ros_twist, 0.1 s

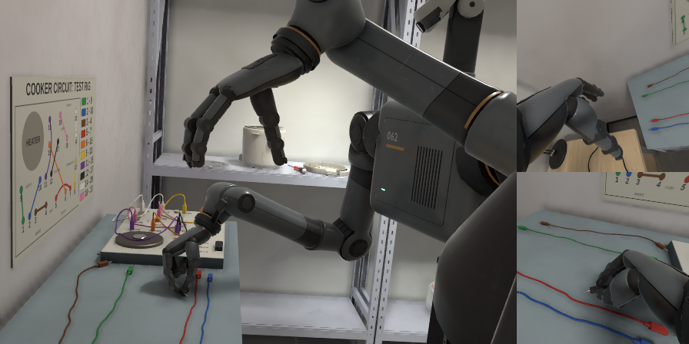R 503 -236 20, 4 51 -86, 93 -32 -15, 0, tips 14 38 122, 24 57 124, 6 44 65, -13 41 57. L 547 184 372, 0 0 -100, -100 0 0, 96, tips 17 13 122, 29 -106 123, 6 -107 125, -18 -107 121. Base. Camera 769 811 468, -37 -91 -17, -93 36 8

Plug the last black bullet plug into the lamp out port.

right_twist: {linear: {x: -0.008, y: -0.111, z: 0.181}, angular: {x: -0.20, y: -0.17, z: 0.16}}
right_gripper: {position: 0.000}
right_thumb: {thumb_x: 0.004, thumb_y: -0.066, thumb_z: 0.036}
right_index: {index_x: 0.009, index_y: 0.058, index_z: 0.040}
right_middle: {middle_x: 0.000, middle_y: 0.010, middle_z: -0.008}
right_ring: {ring_x: 0.000, ring_y: 0.000, ring_z: 0.000}
left_twist: {linear: {x: 0.000, y: 0.000, z: 0.000}, angular: {x: 0.00, y: 0.00, z: 0.00}}
left_gripper: {position: 0.096}
left_thumb: {thumb_x: 0.000, thumb_y: 0.000, thumb_z: 0.000}
left_index: {index_x: 0.000, index_y: 0.000, index_z: 0.000}
left_middle: {middle_x: 0.000, middle_y: 0.000, middle_z: 0.000}
left_ring: {ring_x: 0.000, ring_y: 0.000, ring_z: 0.000}
cmd_vel: {linear: {x: 0.000, y: 0.000}, angular: {z: 0.00}}
